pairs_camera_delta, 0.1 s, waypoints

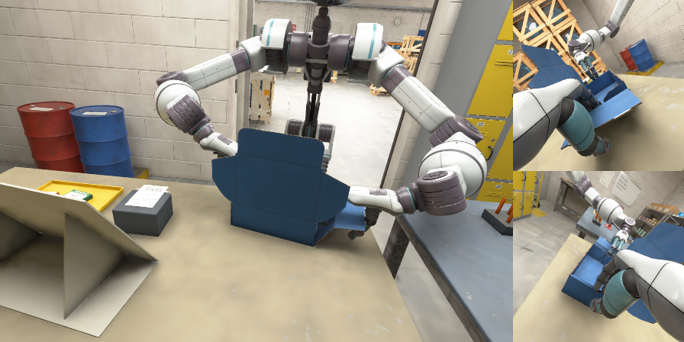R -59 39 830, 9 91 40, 95 5 -32, 23, tips 21 36 154, 30 77 153, 5 82 155. L 228 149 745, -42 76 49, 85 52 -7, 65, tips 22 -15 153, 30 -100 155, 6 -100 155. Base. Camera 498, 6 -90 -44

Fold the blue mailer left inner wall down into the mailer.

R: position x=-3 y=+13 z=+7 rotation rx=-0.3 ry=+0.0 rz=+0.9 grip=+3 thumb thumb_x=+0 thumb_y=+0 thumb_z=+0 index index_x=+1 index_y=+12 index_z=+4 middle middle_x=+1 middle_y=-6 middle_z=-2 | L: position x=+7 y=-5 z=-7 rotation rx=+0.1 ry=-0.1 rz=+0.1 grip=+13 thumb thumb_x=-1 thumb_y=+9 thumb_z=+0 index index_x=+0 index_y=-5 index_z=+0 middle middle_x=+0 middle_y=-4 middle_z=-1 | base forward=+0 left=+0 turn_left=+0.0
